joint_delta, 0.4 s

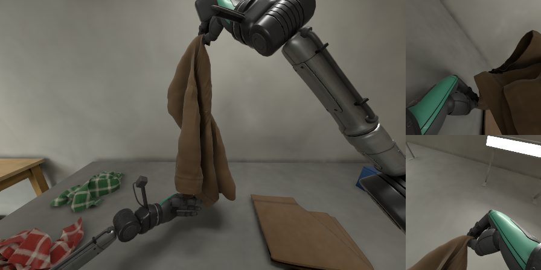R joints 101 24 -43 98 20 -49 48, 597 -2 628, 87 42 -26, 24 10 97, 0, tips 15 36 124, 22 50 125, 5 49 126, -12 47 122, -28 88 110. L joints 40 45 -43 110 61 -27 100, 557 16 121, 10 -99 -5, -90 -12 43, 0, tips 14 -45 124, 23 -49 125, 8 -50 125, -12 -47 122, -28 -49 109. Torso joints 199. Base. Head 0 8. Camera 178 0 490, 95 0 -31, 0 -100 0

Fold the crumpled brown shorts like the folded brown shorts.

R480552518528537517486500t505538480i496477489m500488493r500501500l500501500 L524607519525666512422500t507462478i495523488m498511494r500500500l500500500 E500500
